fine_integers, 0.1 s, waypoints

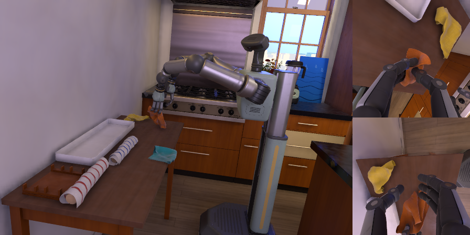R 631 -221 152, 23 1 -97, -97 0 -23, 31, tips 0 -25 145, 23 23 146, 0 23 147, -23 23 146. L 658 -26 137, 20 -26 -95, 40 -86 32, 0, tips 0 9 145, 23 5 144, 0 -8 149, -23 -23 145. Base. Camera 324 1575 545, 11 -96 -27, -99 -14 8
63052,-22122,15179,-21009,20888,-2382,3063,0,-2489,14475,2303,2257,14630,0,2343,14652,-2303,2341,14647,65754,-2623,13703,27664,6267,1989,0,0,870,14513,2303,511,14412,0,-823,14889,-2303,-2295,14514,0,0,0

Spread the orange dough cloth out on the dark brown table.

63066,-22105,15165,-21010,20889,-2386,3054,0,-2522,14485,2303,2266,14638,0,2309,14643,-2303,2394,14629,65081,582,16137,26535,9008,1878,0,0,-224,13943,2303,538,14405,0,320,14389,-2303,-2279,14518,-7,-10,2
